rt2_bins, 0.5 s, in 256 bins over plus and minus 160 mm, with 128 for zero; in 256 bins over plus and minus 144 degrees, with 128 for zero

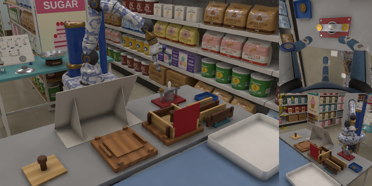R 409 321 219, 27 27 -92, -47 -80 -37, 79, tips 0 -48 147, 41 23 147, -41 24 146. Base. Camera 1561 -616 700, -76 51 -41, 56 83 -1

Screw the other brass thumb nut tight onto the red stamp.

0 124 131 120 128 127 129 111 128 128 128 128 128 128 128 128 128 128 128 128
